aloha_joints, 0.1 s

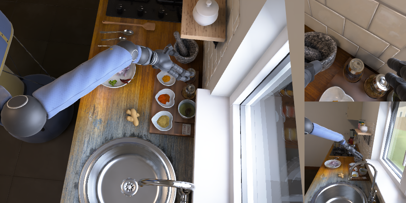R joints 112 24 -121 91 -34 -18 -148, 1051 -16 1062, 72 25 -65, 47 -86 19, 121, tips 0 -74 177, 15 69 179, -15 69 178. Torso joints 672. Base. Camera 944 -640 2214, -1 35 -94, 100 9 2
[1.949, 0.422, -2.120, 1.594, -0.589, -0.321, -2.579, 0.79, 0.000, -0.074, 0.177, 0.015, 0.069, 0.179, -0.015, 0.069, 0.178, 0.672, 0.000, 0.000, 0.000]

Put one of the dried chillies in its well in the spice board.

[1.957, 0.408, -2.106, 1.644, -0.690, -0.396, -2.441, 0.70, 0.000, -0.068, 0.177, 0.015, 0.058, 0.179, -0.015, 0.058, 0.178, 0.672, 0.000, 0.000, 0.000]
